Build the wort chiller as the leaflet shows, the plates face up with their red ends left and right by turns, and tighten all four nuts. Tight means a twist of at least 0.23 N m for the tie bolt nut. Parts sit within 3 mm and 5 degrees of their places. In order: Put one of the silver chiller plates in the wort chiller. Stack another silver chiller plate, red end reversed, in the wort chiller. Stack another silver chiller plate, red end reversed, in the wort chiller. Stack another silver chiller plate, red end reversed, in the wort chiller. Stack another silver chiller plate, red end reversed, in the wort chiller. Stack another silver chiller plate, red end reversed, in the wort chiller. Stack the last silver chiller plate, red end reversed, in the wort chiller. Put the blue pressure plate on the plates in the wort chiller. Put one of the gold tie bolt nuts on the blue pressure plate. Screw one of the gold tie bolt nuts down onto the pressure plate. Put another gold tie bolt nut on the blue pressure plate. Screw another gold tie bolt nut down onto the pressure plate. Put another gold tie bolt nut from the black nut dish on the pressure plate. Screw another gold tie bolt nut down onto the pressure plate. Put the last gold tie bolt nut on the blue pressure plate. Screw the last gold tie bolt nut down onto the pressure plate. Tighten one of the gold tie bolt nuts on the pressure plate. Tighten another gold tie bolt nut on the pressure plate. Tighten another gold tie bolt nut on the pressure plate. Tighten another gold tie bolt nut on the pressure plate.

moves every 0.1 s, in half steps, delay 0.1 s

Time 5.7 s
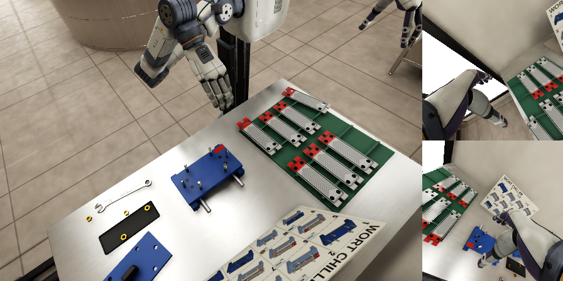C555 R491612367500600500560500420096t515488623i521606624m504606625r487607622l472604602e431626415 L605595392500600500440500580096t515512623i521394624m504394625r487393622l472396602e637570477

hold
R500494500 L500494500
R500480500e500480500 L500480500e500482500
R500464500e500464500 L500464500e500464500
R499456502e500456500 L500456500e500454500
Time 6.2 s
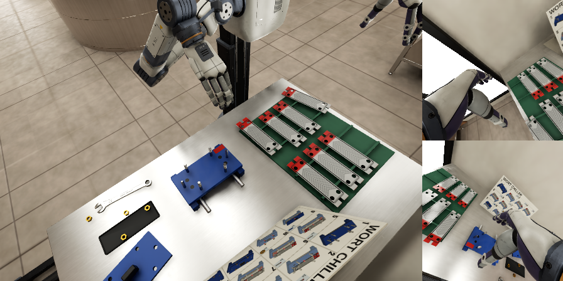C555 R491610367500600500560500420096t515488623i521606624m504606625r487607622l472604602e431624415 L605592391500600500440500580096t515512623i521394624m504394625r487393622l472396602e637568477

R499460502e500460500 L499460502e500458500
R500470500e502470501 L500470500e502468501
hold
hold
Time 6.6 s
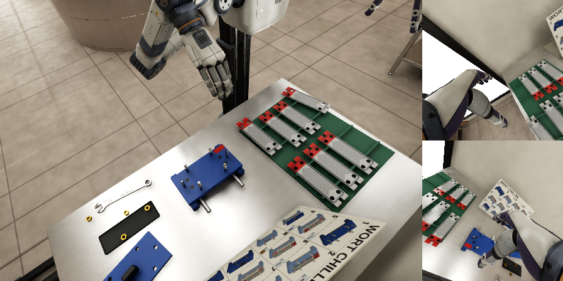C555 R491602367500600500560500420096t515488623i521606624m504606625r487607622l472604602e431616415 L605585392500600500440500580096t515512623i521394624m504394625r487393622l472396602e637560477

hold
hold
hold
hold
R500500500 B500496498
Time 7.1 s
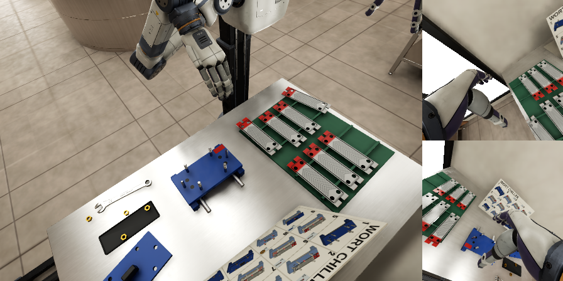C555 R491602367500600500560500420096t515488623i521606624m504606625r487607622l472604602e431616415 L605585392500600500440500580096t515512623i521394624m504394625r487393622l472396602e637560477

B500488492
B500477485
B500466479
B501457475
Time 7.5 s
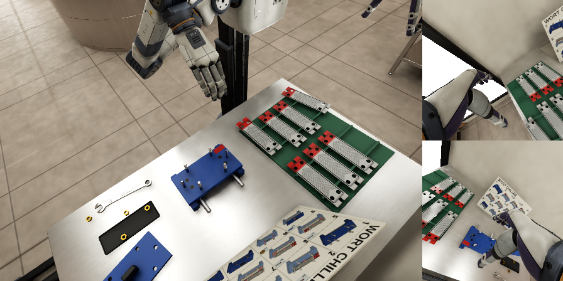C555 R485602366499600500558500419096t515488623i521606624m504606625r487607622l472604602e425616415 L599585388499600500442500581096t515512623i521394624m504394625r487393622l472396602e632560472

B502450470
B503444466
B505439463
B507436460
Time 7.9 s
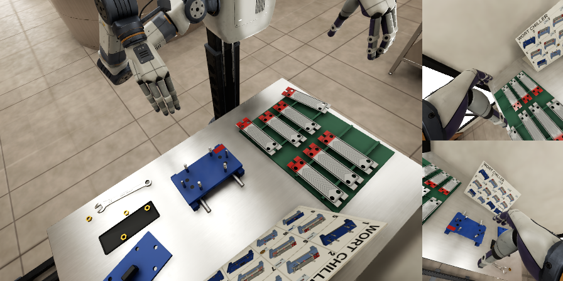C555 R453602357500600500551500414096t515488623i521606624m504606625r487607622l472604602e399616411 L569585368500600500449500586096t515512623i521394624m504394625r487393622l472396602e610560449

B510435459
B512436460
B512438462
B513443464
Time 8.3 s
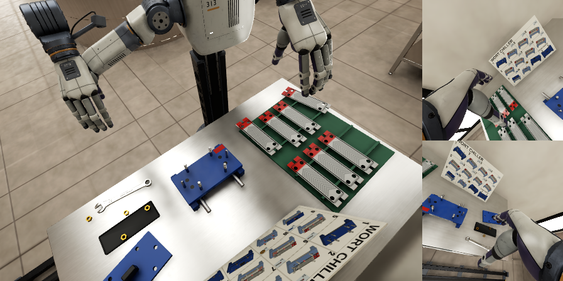C555 R412603347500600500539500408096t515488623i521606624m504606625r487607622l472604602e366616408 L529585343500600500461500592096t515512623i521394624m504394625r487393622l472396602e580560419

B515448467
B514456471
B511463476
B509472481
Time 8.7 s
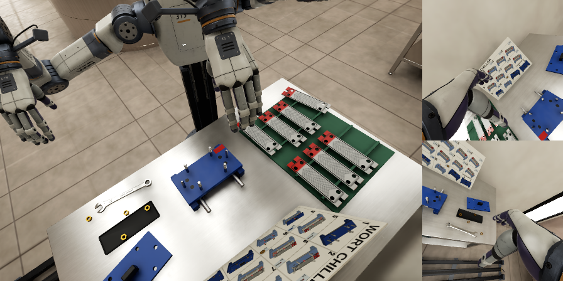C555 R379603340501600500530500405096t515488623i521606624m504606625r487607622l472604602e340616406 L495585325500600500470500595096t515512623i521394624m504394625r487393622l472396602e554560395

B507482488
B504491494
hold
hold
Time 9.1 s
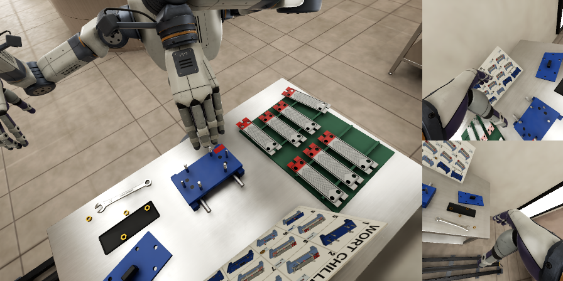C555 R366603338501600500526500403096t515488623i521606624m504606625r487607622l472604602e329616405 L481585318500600500474500597096t515512623i521394624m504394625r487393622l472396602e543560386

hold
hold
hold
hold
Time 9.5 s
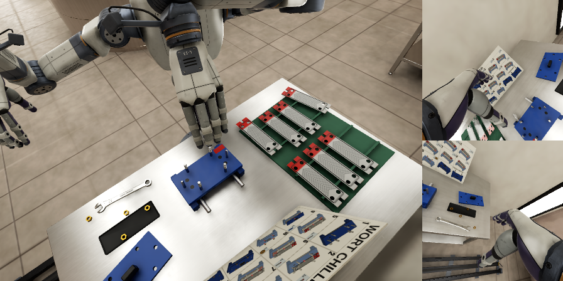C555 R367602339500600500526500403096t515488623i521606624m504606625r487607622l472604602e329616405 L482585319500600500474500597096t515512623i521394624m504394625r487393622l472396602e543560386

hold
hold
hold
hold
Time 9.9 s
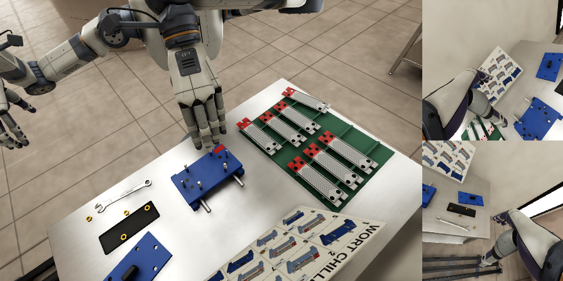C555 R367602338500600500526500403096t515488623i521606624m504606625r487607622l472604602e329616405 L482585318500600500474500597096t515512623i521394624m504394625r487393622l472396602e543560386

hold
hold
R503502497
R506504494501498498500
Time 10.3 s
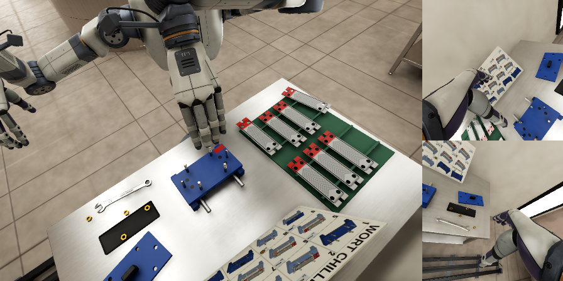C555 R367603338500600500526500403096t515488623i521606624m504606625r487607622l472604602e329616405 L482585318500600500474500597096t515512623i521394624m504394625r487393622l472396602e543560386

R510506489501496496500e506506489
R514508482502494494500e507506485
R518510476502494494500e508506482
R524512472500492494500e508504482
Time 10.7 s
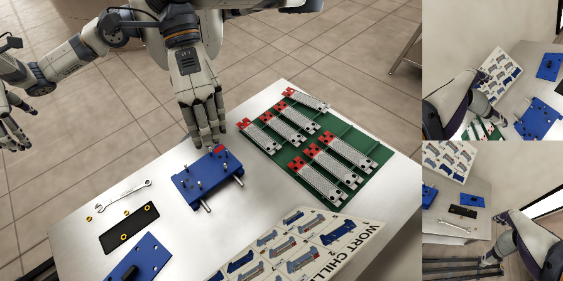C555 R369604336502600501528500404096t515488623i521606624m504606625r487607622l472604602e330617404 L482585319500600500474500597096t515512623i521394624m504394625r487393622l472396602e543560386

R529512469501490492500e511506478
R532514466501490492500e512504475
R537514464502490492500e514504471
R541516459502488492500e515502467
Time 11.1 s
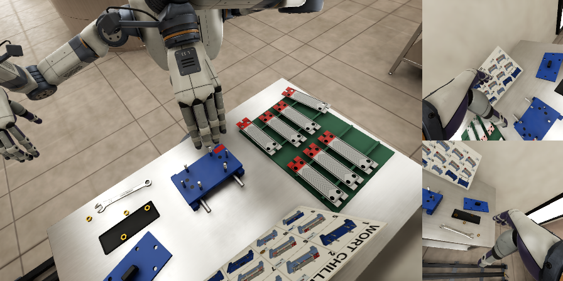C555 R375606330507600502534500406096t515488623i521606624m504606625r487607622l472604602e332617399 L482585318500600500474500597096t515512623i521394624m504394625r487393622l472396602e543560386

R546516456501488492500e517500466
R550516455501488492500e517500466
R553514454501488492500e521496461
R555514455500486494500e521492461
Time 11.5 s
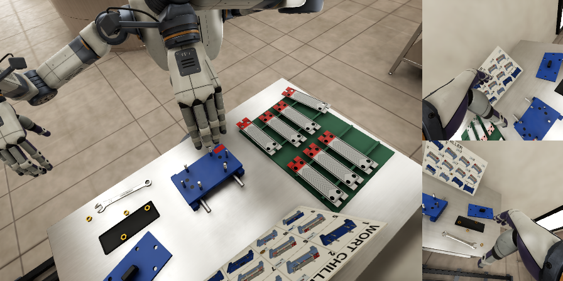C555 R384609321512599505542499409096t515488623i521606624m504606625r487607622l472604602e335617392 L482585318500600500474500597096t515512623i521394624m504394625r487393622l472396602e543560386

R557514455499486496500e521488461
R557512455499488497500e519482462
R556510457498490499500e519476462
R552510458497490501500e517474466
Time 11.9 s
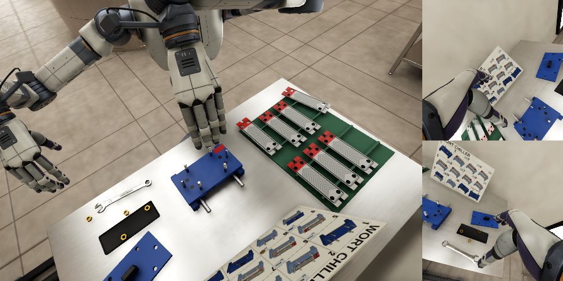C555 R395612312514599507551499414096t515488623i521606624m504606625r487607622l472604602e339614384 L482585318500600500474500597096t515512623i521394624m504394625r487393622l472396602e543560386

R549508459497490501500e519474466
R544508462497492503500e519472468
R539508464496492505500e515470473
R535506465496494505500e514466475
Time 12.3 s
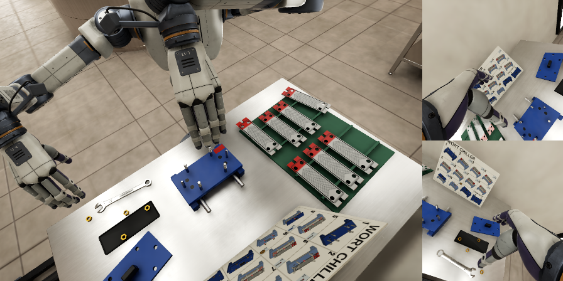C555 R405614304512599507556499417096t515488623i521606624m504606625r487607622l472604602e344609376 L482585318500600500474500597096t515512623i521394624m504394625r487393622l472396602e543560386

R530504466496496505500e514464477
R523502468496498507500e512468481
R516502471496498507500e509468486
R511500474494498506500e508472488
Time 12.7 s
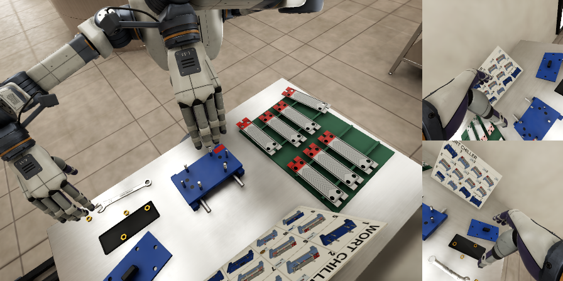C555 R411615297508600505559500420096t515488623i521606624m504606625r487607622l472604602e347602371 L482585318500600500474500597096t515512623i521394624m504394625r487393622l472396602e543560386

R508500475494500506500e508474490
R505500478496500507500e508472490
R504498482496500505500e504476495
R501498485497500503500e504480495
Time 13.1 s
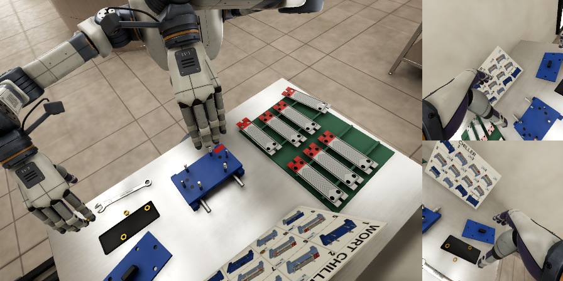C555 R413615291503600502560500420096t515488623i521606624m504606625r487607622l472604602e349596369 L482585318500600500474500597096t515512623i521394624m504394625r487393622l472396602e543560386

R501500490497500503500
R500500494
hold
hold
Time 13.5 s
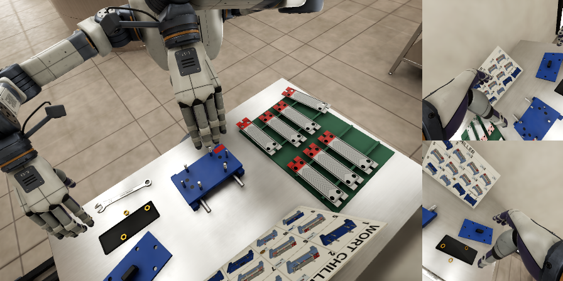C555 R413615289500600500560500420096t515488623i521606624m504606625r487607622l472604602e349594368 L482585318500600500474500597096t515512623i521394624m504394625r487393622l472396602e543560386

hold
hold
Li501500500r500511501l500502501
Li502500500m501500500r500542494l502524507
Li502500500m502500500r502563467l506554496
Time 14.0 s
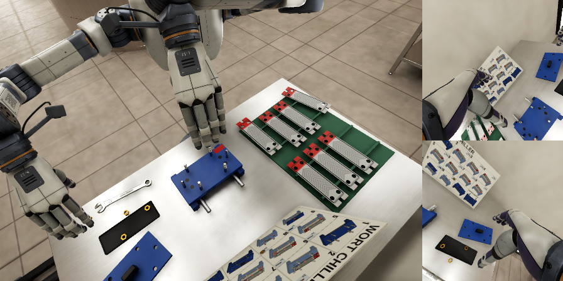C555 R413615289500600500560500420096t515488623i521606624m504606625r487607622l472604602e349594368 L482585318500600500474500597096t515512623i522395624m504394625r487401622l472398604e543560386

Lr503549448l507560468
Ll505537455
Lr501503481l501510466
Ll500500486
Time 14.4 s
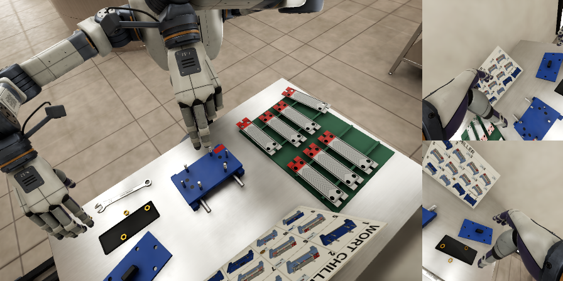C555 R413615289500600500560500420096t515488623i521606624m504606625r487607622l472604602e349594368 L482585318500600500474500597096t515512623i523394624m506394625r490460572l479463569e543560386

Lr500500498l500498495
Lr500499496l500499497
L496504501501500504500
L490510505503502509500r500500498
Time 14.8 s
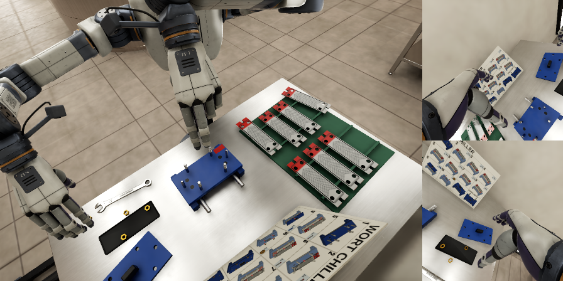C555 R413615289500600500560500420096t515488623i521606624m504606625r487607622l472604602e349594368 L482585318500600500474500597096t515512623i523394624m506394625r490460568l478461560e543560386

L482516509507504517500r500500499e511512499
R500500500 L475518511509506524500e515512501
L468520515512506533500e519518500
L460522521514506540500e525524502
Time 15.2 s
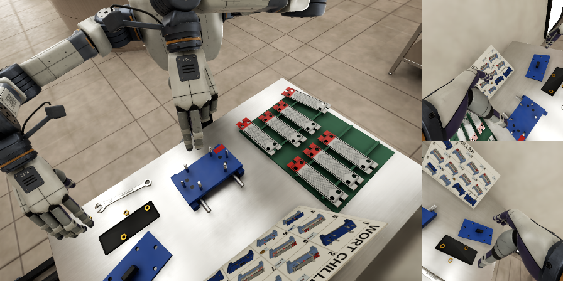C555 R413615289500600500560500420096t515488623i521606624m504606625r487607622l472604602e349594368 L477588321486599505478492597096t515512623i523394624m506394625r490460566l478461560e545562386

L453520527518504548500e528530503
L449514534522504555500e531536502
L447504540526502561500e533542502
L448494544531500567500e536544505
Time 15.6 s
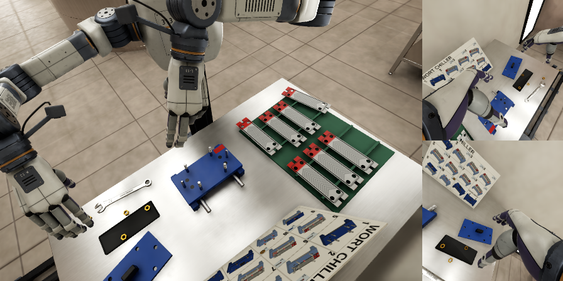C555 R413615289500600500560500420096t515488623i521606624m504606625r487607622l472604602e349594368 L466591327454587519487472595096t515512623i523394624m506394625r490460566l478461560e550568386

L449478547537496575500e539548509
L457462547542492579500e542554512
L469446545547490582500e545556517
L481432538554488587500e548560522
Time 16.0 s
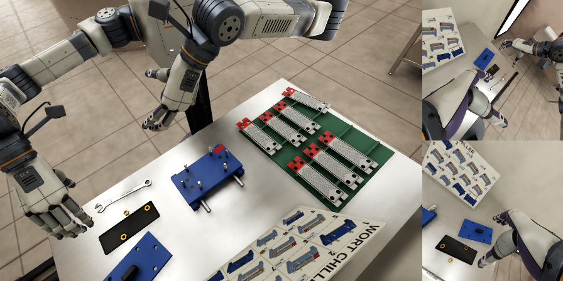C555 R413615289500600500560500420096t515488623i521606624m504606625r487607622l472604602e349594368 L455584337418545534505446584096t515512623i523394624m506394625r490460566l478461560e558577388

L502420526561484589500e548562526
Re500500500 L523412512570482590500e547562530
L547410496575480592500e546562534
L569416480580478591500e548562541
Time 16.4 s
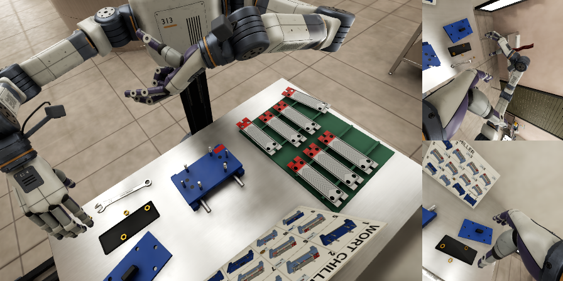C555 R413615289500600500560500420096t515488623i521606624m504606625r487607622l472604602e349594368 L456565342407474528537427557096t515512623i523394624m506394625r490460566l478461560e567588392

Re500494500 L591432464585476588500e545564544
L610452452589478588500e541564547
L624480443594478587500e542560553
L632512438597478584500e538558557
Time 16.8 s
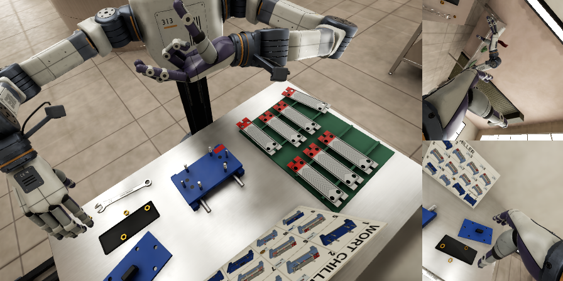C555 R413615289500600500560500420096t515488623i521606624m504606625r487607622l472604602e349593368 L476550332440422481574437523096t515512623i523394624m506394625r490460566l478461560e576600401

L634542438598478580500
L632574444601480579500
L619600457598480574500
L607626474600480568500e528536564
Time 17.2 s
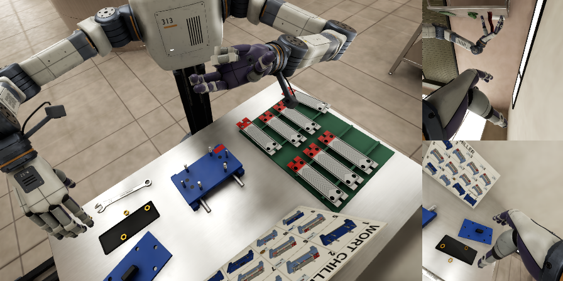C555 R413615289500600500560500420096t515488623i521606624m504606625r487607622l472604602e349593368 L505561318490438422597478505096t515512623i523394624m506394625r490460566l478461560e584610413

L590640495597482563500e526532563
L575652516597482559500e522528562
L558654536594482554500e522520562
L543650556591484549500e517514558
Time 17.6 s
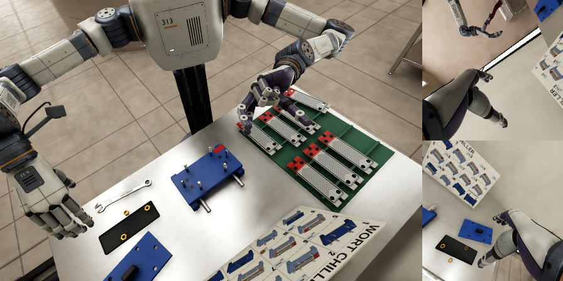C555 R413615289500600500560500420096t515488623i521606624m504606625r487607622l472604602e349593368 L524593317516504401598515516096t515512623i523394624m506394625r490460566l478461560e590617426

L529644573587484543500e516510556
L518632588584486538500e514504553
L508618597580486532500e514500549
L503600602575488528500e511498544
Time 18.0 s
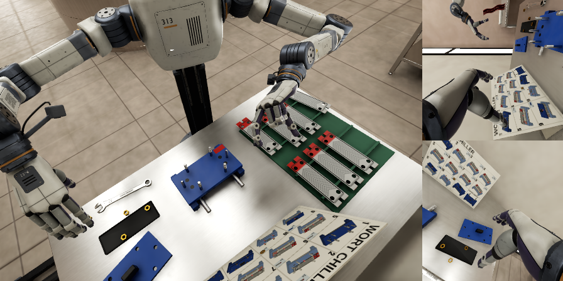C555 R413615289500600500560500420096t515488623i521606624m504606625r487607622l472604602e349593368 L529624333515564425588526540096t515512623i523394624m506394625r490460566l478461560e593619438

L498586604570490523500e509498539
L494570603565492519500e508496534
L493556599558494515500e507492530
L494544590551494512500e506494527
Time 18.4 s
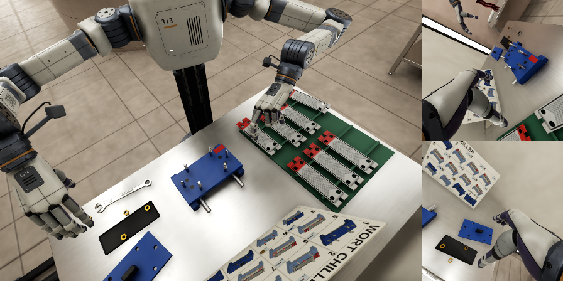C555 R413615289500600500560500420096t515488623i521606624m504606625r487607622l472604602e349593368 L528642356507593464582516556096t515512623i523394624m506394625r490460566l478461560e595618447

L494532578543496510500e503496522
L494524563535498507500e505496518
L496516551528498505500e502496513
L496510539520498502500e501498509
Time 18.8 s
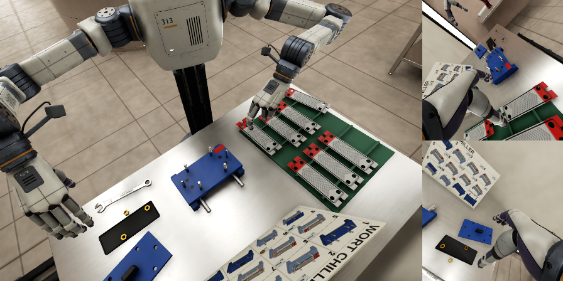C555 R413615289500600500560500420096t515488623i521606624m504606625r487607622l472604602e349593368 L527649373501600492579504561096t515512623i523394624m506394625r490460566l478461560e596617452

L499506523512500502500
L499504510
hold
hold
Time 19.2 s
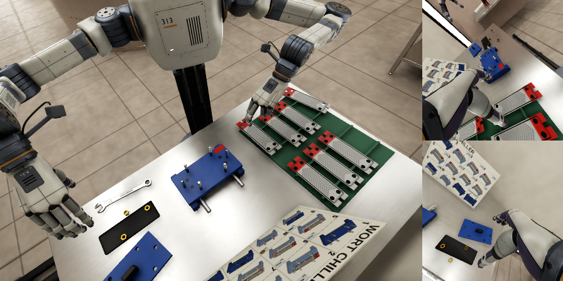C555 R413615289500600500560500420096t515488623i521606624m504606625r487607622l472604602e349593368 L527650378500600500579500561096t515512623i523394624m506394625r490460566l478461560e597617454

hold
L501524498t500491501i500513501m500509500
L501554498t500488501i500515501m500512500
L501584498t500486501i500512500m500512500
L501602498500500500500t500495500m500505500
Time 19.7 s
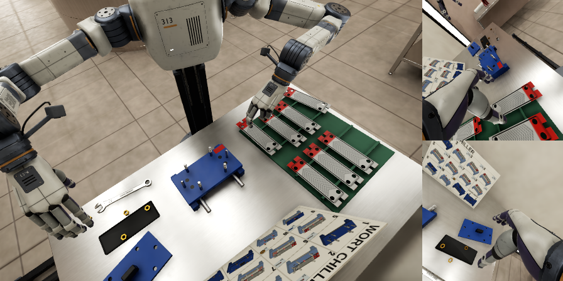C555 R413615289500600500560500420096t515488623i521606624m504606625r487607622l472604602e349593368 L527655377500600500579500561085t515504624i523406626m506402625r490460566l478461560e596618454

L501606498t500496500m500505500
L501594498t500496500i500502500m500502500l501500499
L500572500t500491501i500505501m500504500r500500498l501500498
L502550501t500498500i500501500m500501500r500500499l501500500
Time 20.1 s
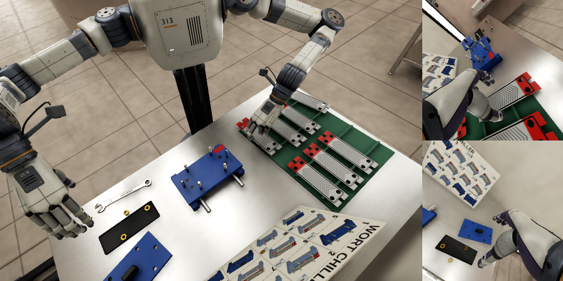C555 R413615289500600500560500420096t515488623i521606624m504606625r487607622l472604602e349593368 L527675377500600500579500561071t515497624i523411625m506409625r490460566l479461560e594625456

L500526500t500502500i501498500r500500501
L500510500r500500501l500500501
hold
hold
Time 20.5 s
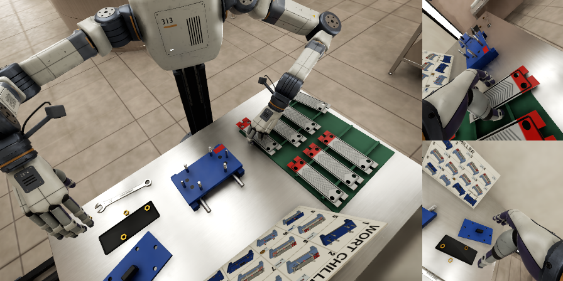C555 R413615289500600500560500420096t515488623i521606624m504606625r487607622l472604602e349593368 L527682377500600500579500561070t515495625i524411626m506410625r490460566l479461560e593627457

hold
Lt500490500i500510500m500510500
Lt500497500i500502500m500502500l500500499
Lt500498500i500503500m500503500l500500499
Lt500497500i500504500m501505500l500501500
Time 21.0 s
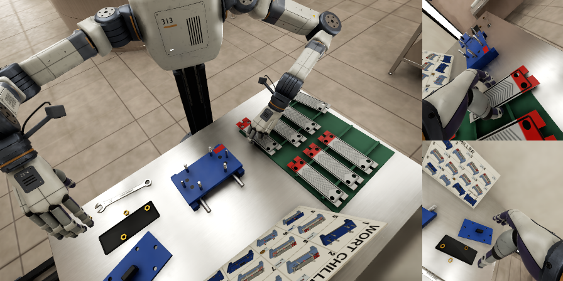C555 R413615289500600500560500420096t515488623i521606624m504606625r487607622l472604602e349593368 L527682377500600500579500561060t515491625i524415626m506415625r490460566l479461559e593627457

Lt500497500i500505500m500505500l500500501
Lt500497500i500504500m500504500
Lt500499500i499500500m500501500
Lt500494499i499502499m500503499r500500498l500500498
Lt500492499i499503499m500504499r500500497l501500497
